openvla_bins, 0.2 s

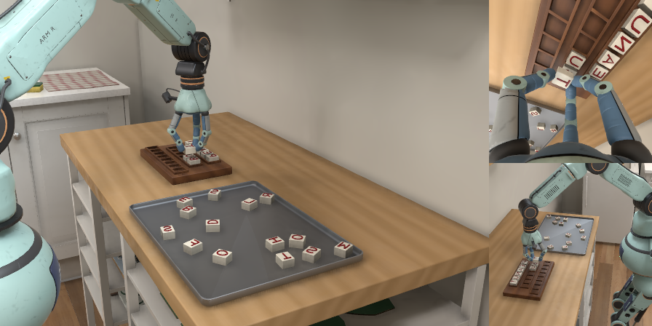R -130 -47 1405, 0 95 32, 91 -14 40, 20, tips 0 -34 147, 8 5 146, -9 6 147. Base. Camera 1377, -1 -94 -33

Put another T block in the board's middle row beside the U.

119 123 155 128 124 127 10 128 128 128 128 128 128 128 128 128 128 128 128
